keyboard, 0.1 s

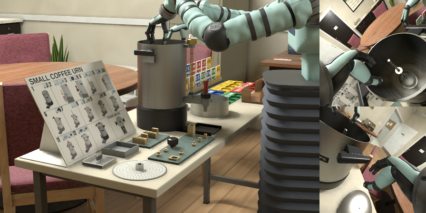R 62 261 2095, -13 97 -20, -97 -17 -19, 31, tips 12 17 104, 20 61 105, 5 61 105. L -7 211 1873, -1 99 10, 79 7 -61, 41, tips 13 -12 104, 20 -65 105, 6 -66 106. Base. Camera 548, 0 24 97, 100 0 0

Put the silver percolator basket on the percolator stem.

R> d15 f20 w3 i1 q1 l1 L> a9 r8 s17 i4 e1 x1
